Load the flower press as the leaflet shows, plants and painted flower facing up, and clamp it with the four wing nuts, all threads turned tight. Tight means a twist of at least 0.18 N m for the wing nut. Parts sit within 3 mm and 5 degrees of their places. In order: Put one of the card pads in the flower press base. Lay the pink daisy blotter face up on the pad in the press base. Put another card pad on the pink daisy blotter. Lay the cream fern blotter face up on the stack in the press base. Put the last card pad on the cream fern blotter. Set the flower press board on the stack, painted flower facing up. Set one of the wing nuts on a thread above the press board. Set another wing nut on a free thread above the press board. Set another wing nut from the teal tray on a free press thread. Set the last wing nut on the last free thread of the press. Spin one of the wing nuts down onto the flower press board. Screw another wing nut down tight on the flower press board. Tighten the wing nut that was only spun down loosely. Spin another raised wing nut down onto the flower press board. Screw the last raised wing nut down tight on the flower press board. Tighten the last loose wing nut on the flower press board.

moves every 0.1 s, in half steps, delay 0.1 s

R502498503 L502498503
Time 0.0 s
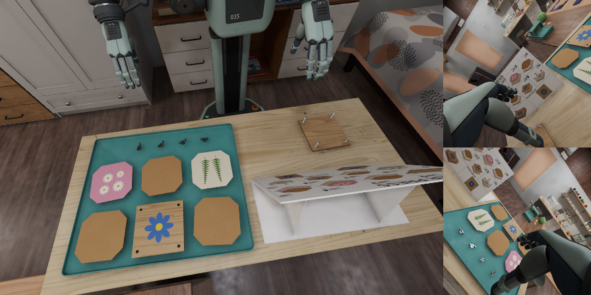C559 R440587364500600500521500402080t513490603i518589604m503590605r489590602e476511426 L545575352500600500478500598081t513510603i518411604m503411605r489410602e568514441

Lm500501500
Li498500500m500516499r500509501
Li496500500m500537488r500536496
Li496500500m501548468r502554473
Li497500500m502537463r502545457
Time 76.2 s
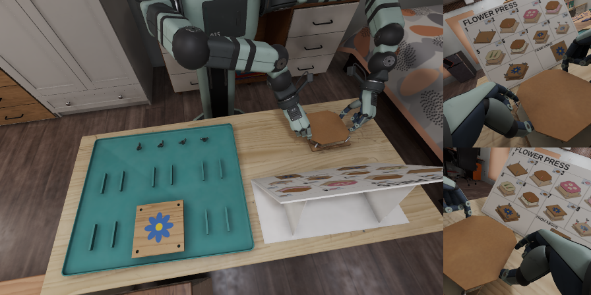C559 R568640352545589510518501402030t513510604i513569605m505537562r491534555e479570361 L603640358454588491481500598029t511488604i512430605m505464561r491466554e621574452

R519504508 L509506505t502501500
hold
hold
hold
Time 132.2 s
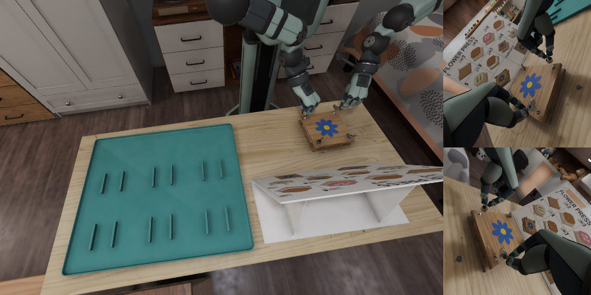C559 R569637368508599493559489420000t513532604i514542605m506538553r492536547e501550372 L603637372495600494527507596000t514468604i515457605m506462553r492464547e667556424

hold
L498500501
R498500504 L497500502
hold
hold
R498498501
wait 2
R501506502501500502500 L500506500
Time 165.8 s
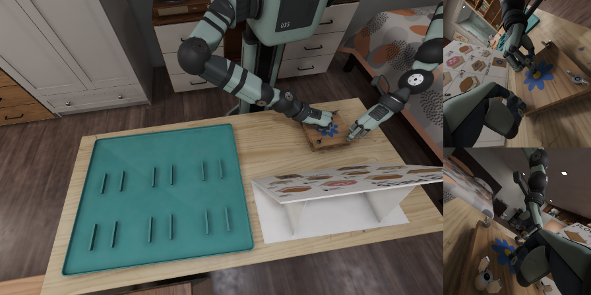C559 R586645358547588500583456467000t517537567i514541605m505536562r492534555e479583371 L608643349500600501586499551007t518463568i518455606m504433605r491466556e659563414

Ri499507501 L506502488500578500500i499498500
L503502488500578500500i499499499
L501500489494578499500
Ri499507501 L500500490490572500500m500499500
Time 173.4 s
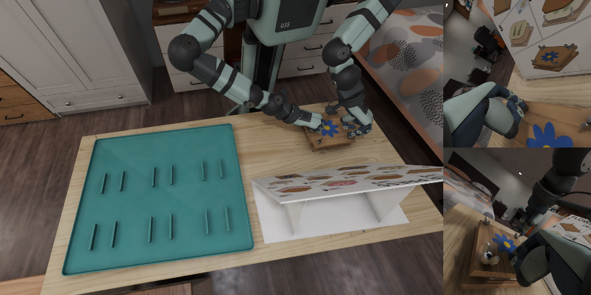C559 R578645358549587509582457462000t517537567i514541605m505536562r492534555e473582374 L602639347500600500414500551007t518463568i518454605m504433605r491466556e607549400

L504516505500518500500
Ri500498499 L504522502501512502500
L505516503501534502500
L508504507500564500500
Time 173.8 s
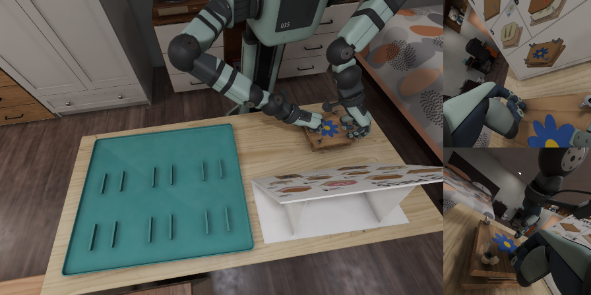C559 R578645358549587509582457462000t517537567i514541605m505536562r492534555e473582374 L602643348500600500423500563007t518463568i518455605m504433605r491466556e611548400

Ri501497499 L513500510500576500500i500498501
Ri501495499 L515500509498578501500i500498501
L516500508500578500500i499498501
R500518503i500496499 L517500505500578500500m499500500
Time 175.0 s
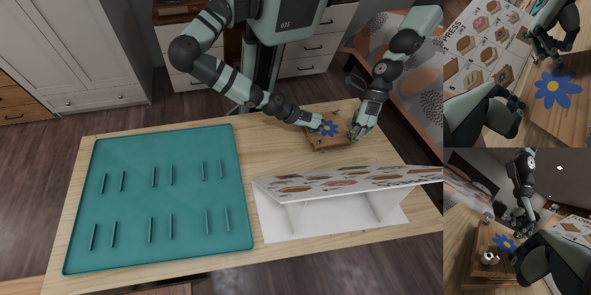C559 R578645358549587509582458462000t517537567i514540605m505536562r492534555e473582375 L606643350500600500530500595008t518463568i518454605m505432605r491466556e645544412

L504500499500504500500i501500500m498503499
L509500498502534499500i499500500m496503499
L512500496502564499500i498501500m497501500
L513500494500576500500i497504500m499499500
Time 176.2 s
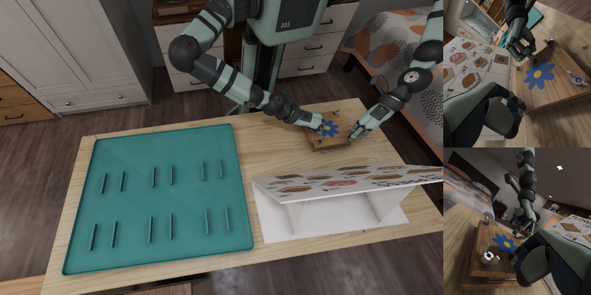C559 R578645358549587509582458462000t517537567i514540605m505536562r492534555e473582375 L609643349500600500578500562006t518463568i518456604m503432605r491466556e649548412

L489500506500424500500i501495502e490484503
L488500504500424500500i498500501
L490500503500424500500i497506499
L490502500502424499500i497506499
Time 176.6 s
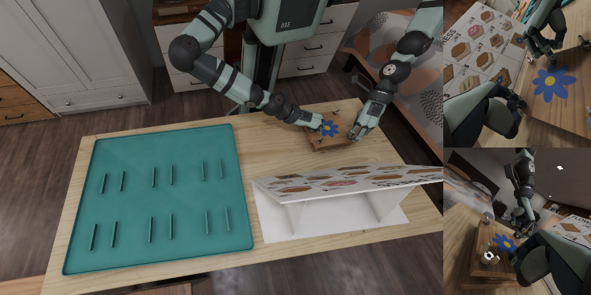C559 R578645358549587508582458462000t517537567i514541605m505536562r492534555e473582375 L607643350499600500537500593008t518463568i519452606m503432605r491466556e647545412

L489502499502424499500i498506499
L489498499500426500500i499500500
L492490499500442500500i501498500
Ri501496499 L496482498500458500500i501496501
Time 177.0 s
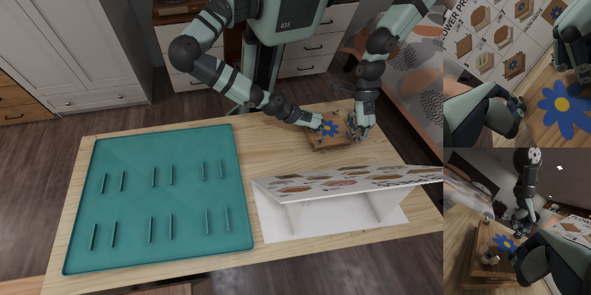C559 R578645358549587509582458462000t517537567i514541605m505536562r492534555e473582375 L605643350499600500480500598005t518463568i516458605m503432605r491466556e631542406

L497480500500466500500
L497480500500472500500
L500488500502488499500
L502496499502504499500
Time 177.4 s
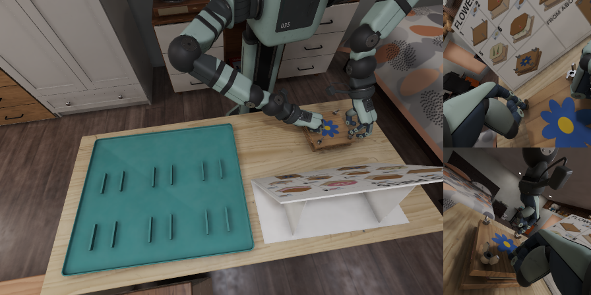C559 R578645358549587509582458462000t517537567i515541605m505536562r492534555e473582375 L604639349499600500454500589007t518463568i517455606m503432605r491466556e622540405

Ri500495498 L503500500
hold
Ri500495498
hold
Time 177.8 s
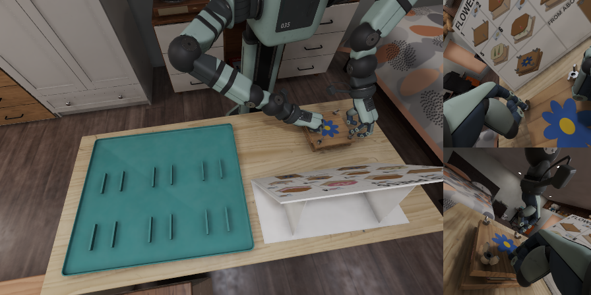C559 R578645358549587509582458462000t517537567i514541605m505536562r492534555e473582375 L604638349500600500456500590007t518463568i517454606m503432605r491466556e623540405

hold
Ri501494498 L503500500498514501500
L504502502498528501500
L507502502500532500500
L507502502500534500500e546504513
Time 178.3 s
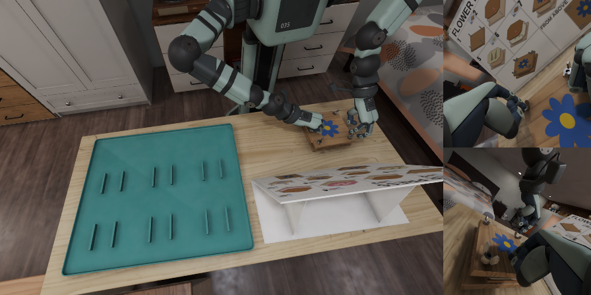C559 R578645358549587509582458462000t517537567i514540605m505536562r492534555e473582375 L604639349500600500468500595007t518463568i517454606m503432605r491466556e626539406

L506500501500536500500
L506502501500534500500
L506500501498534501500
Ri500496498 L504500502498534501500
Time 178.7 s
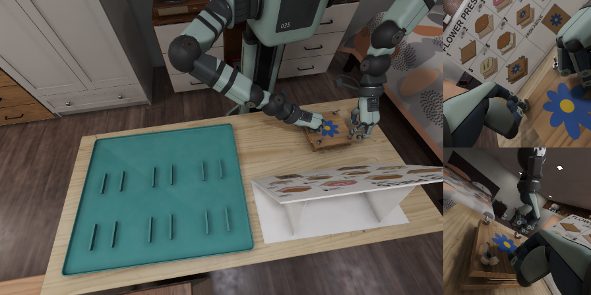C559 R579645358549587509582458462000t517537567i515540604m505536562r492534555e473582375 L605639349500600500491500600007t518463568i517454606m503432605r491466556e635540409

L505502503500534500500
Ri500497499 L505502503500534500500
Ri501495498 L506502501500534500500
L506502501501534502500
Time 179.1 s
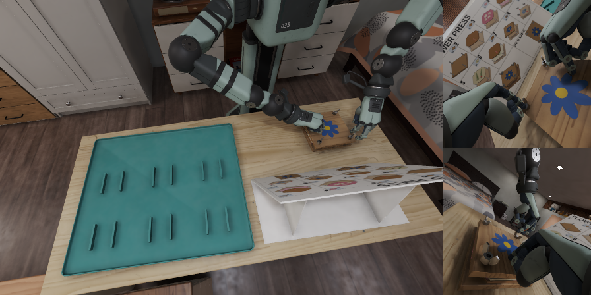C559 R579645358549587509582458462000t517537568i515539604m505536562r492534555e473582375 L606639350500600499521501598007t518463568i517454606m503432605r491466556e643541412

Ri500496498 L506502501501534502500
Ri500496498 L504502502500534500500
Ri501495498 L504512502500522500500
L503520500500514500500
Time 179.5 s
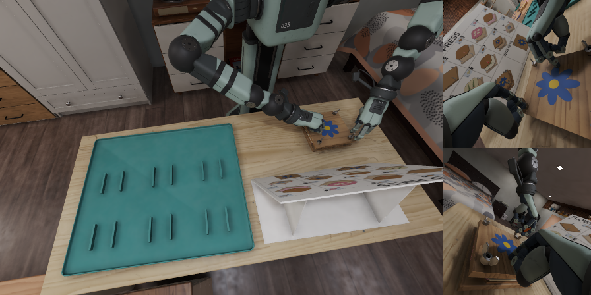C559 R579645358549587508582458462000t517537567i514540604m505536562r492534555e473582375 L607640350500600500545500590007t518463568i517454606m503432605r491466556e648543414

Ri500496498 L503516498500536500500
Ri501495498 L509506495500564500500
L511500494500574500500
L509500493500576500500
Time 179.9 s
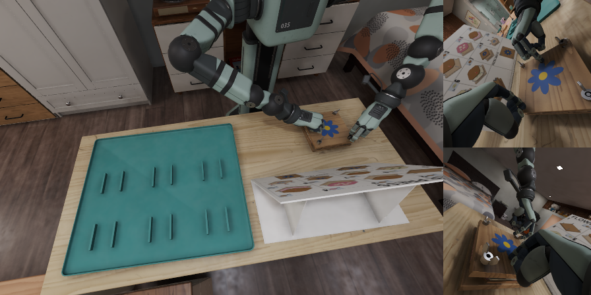C559 R579645358549587508582458462000t517537567i514540604m505536562r492534555e473582375 L609643349500600500572500569007t518463568i517455606m503432605r491466556e650547413

Ri500495498 L507500492498578501500i501500499
L507500489498578501500i501499500
L506500488500578500500i501499499m501500500
L501500489500572500500i500500499
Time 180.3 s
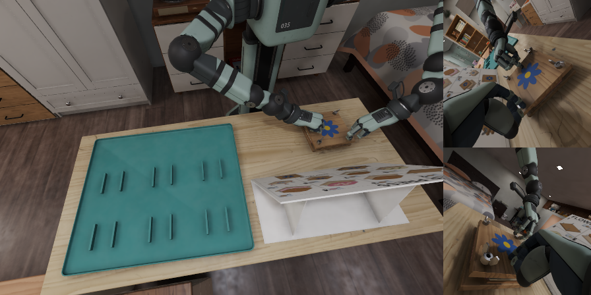C559 R579645358549587508582458462000t517537567i514540604m505536562r492534555e473582375 L610643347500600500599501516008t518463568i518453606m503432605r491466556e646554407

L499500493500544500500i499502499m502500499
L500500500500514500500i498504499
Li498506499
Li498506499m500501500
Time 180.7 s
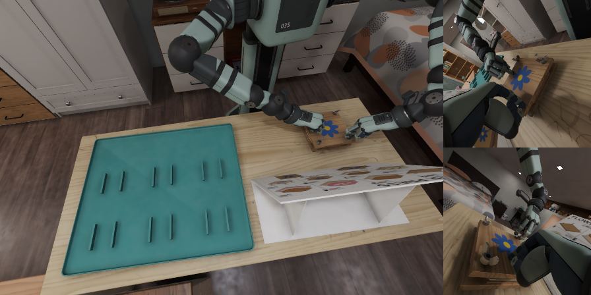C559 R579645358549587508582458462000t517537567i514540604m505536562r492534555e473582375 L610643346499600500599500488007t518463568i517454605m504432605r491466556e641560402

L500498500i499506499m499500501
Ri501494498 L500498500i500503500
Li501499501m498500501
L502500499497516500500i503495501m499500500
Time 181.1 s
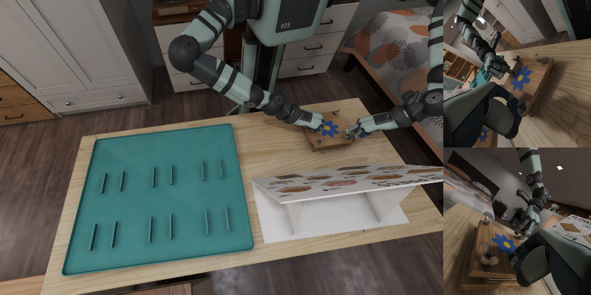C559 R578645358549587508582458462000t517537567i514540605m505536562r492534555e473582375 L610643346500600500599500489005t518463568i516459605m503432605r491466556e641560402

Ri500496498 L499500496494540499500i503494501m501500500
L498500494492556499500i503494501m501500500
Ri500497499 L498500494490564497500i502494501m502500499
Ri501496498 L496500495489564496500i500495500
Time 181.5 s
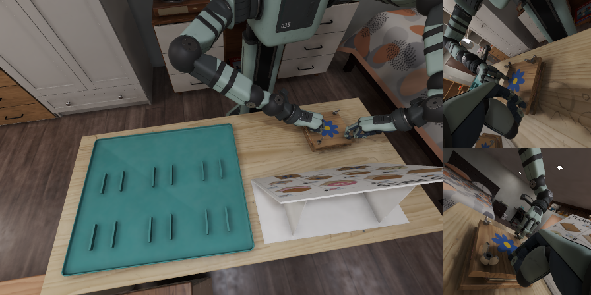C559 R579645358549587509582458462000t517537567i515539604m505536562r492534555e473582375 L610643344499600495591498458008t518463568i520453606m503432606r491466556e637564399

L495500497489562496500i497498499m502500499
Ri500497499 L497500500492548496500i497503499
Ri500497499 L498500501496524498500i497506499
Lm501500501
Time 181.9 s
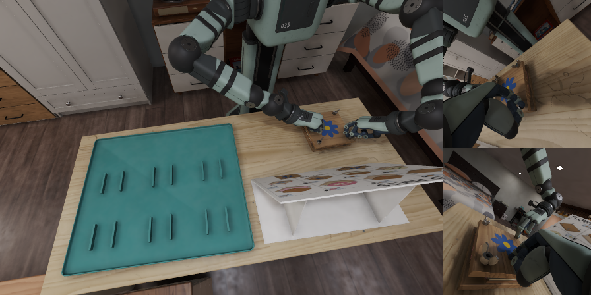C559 R578645358549587509582458462000t517537567i514540605m505536562r492534555e473582375 L609643343499599488567492426008t518463568i517451605m504433604r491466556e629569395

Ri500496498 Lm500500501
Ri500497499 Lm499500501
Ri500497499 L499500498500518497500m498500501
Ri500496499 L495498497498554494500m499500500e454532487
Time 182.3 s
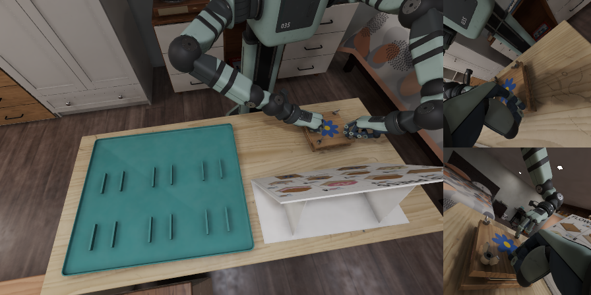C559 R579645358549587508582458462000t517537567i515539604m505536562r492534555e473582375 L609642343499599488565492424007t518463568i516455605m504432606r491466556e628569395

Ri500498499 L491500495498578491500
Ri500497499 L489500496499584488500m500500499
L492500499498564491500m501500499
L496498501499530496500m501500499
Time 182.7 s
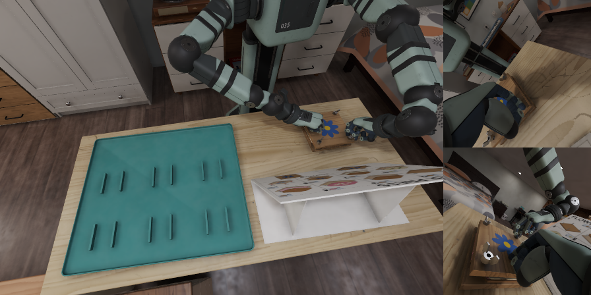C559 R578645358549587509582458462000t517537567i514541605m505536562r492534555e472582375 L607642342499599488514488402006t518463568i516456605m503433605r491466556e617578393

Lm502500499
L501500504m502500500
hold
Lm501499502
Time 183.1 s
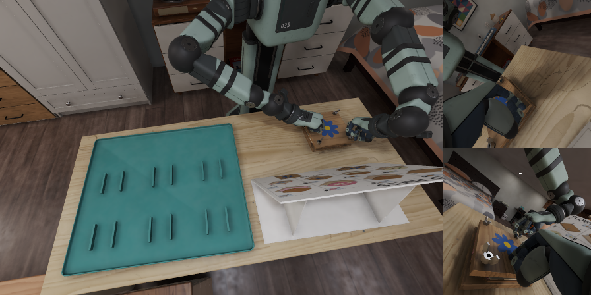C559 R578645358549587509582458462000t517537567i514540605m505536562r492534555e473582375 L606642342499599488506488401006t518463568i516456605m504433604r491466556e614579393

Lm500499502
L505500503500484503500m499498502
L508500504501454507500m498499501
L511500507502434509500m498499500
